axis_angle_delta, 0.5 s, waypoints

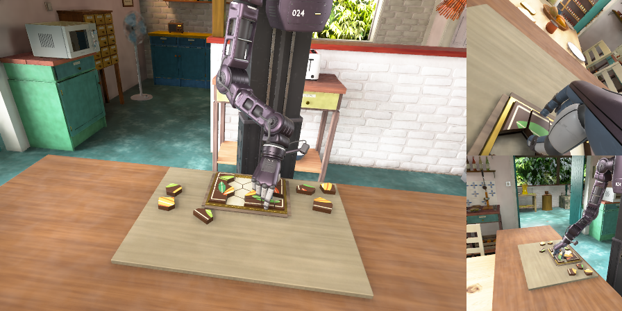R 434 -175 34, 0 -1 -100, 86 -52 1, 18, tips 12 18 104, 13 60 106, 6 38 52, -9 37 47, -18 35 43. Base. Camera 1005 -397 497, -86 18 -48, 19 98 4

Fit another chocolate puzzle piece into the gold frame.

rotation: 0.56 0.47 0.68 0.7; gripper: 2.5; thumb: 0.0 -0.6 0.0; index: 0.0 0.5 0.0; middle: 0.0 0.0 0.0; ring: 0.0 -0.1 0.1; little: 0.0 0.0 0.1
base: 0.0 0.0 0.0
